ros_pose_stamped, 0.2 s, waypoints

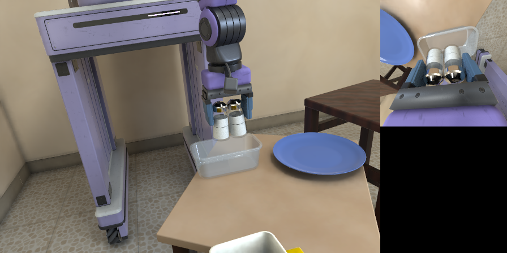R 752 171 136, 1 0 -100, -2 -100 0, 75. Camera 1329 2 377, -91 13 -40, 19 98 -12
pose: {position: {x: 0.7520, y: 0.1713, z: 0.1356}, orientation: {x: 1.000, y: -0.009, z: 0.003, w: 0.001}}
gripper: {position: 0.0745}

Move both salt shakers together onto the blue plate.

pose: {position: {x: 0.7522, y: 0.1740, z: 0.1388}, orientation: {x: 1.000, y: -0.009, z: 0.003, w: 0.002}}
gripper: {position: 0.0351}
